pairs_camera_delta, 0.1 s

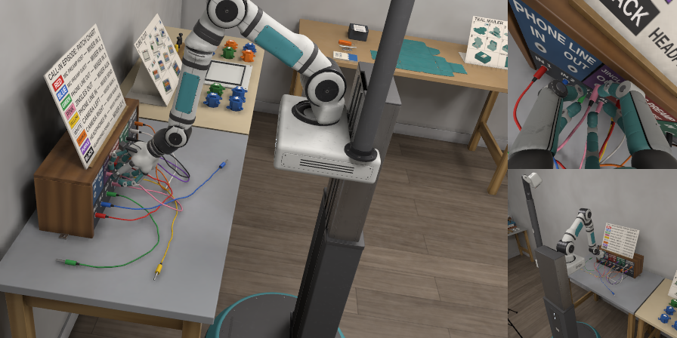R -421 13 1749, -79 47 39, 27 -30 92, 38, tips 0 -27 147, 26 -8 147, 16 22 146, -16 22 147, -26 -9 146. Camera 1169, 13 -83 -55

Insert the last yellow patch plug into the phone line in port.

position x=+7 y=-3 z=-4 rotation rx=+0.2 ry=-0.8 rz=-0.6 grip=+1 thumb thumb_x=+0 thumb_y=+1 thumb_z=-1 index index_x=+0 index_y=+0 index_z=+0 middle middle_x=+0 middle_y=+0 middle_z=+0 ring ring_x=+0 ring_y=+0 ring_z=+0 little little_x=+0 little_y=+0 little_z=+0
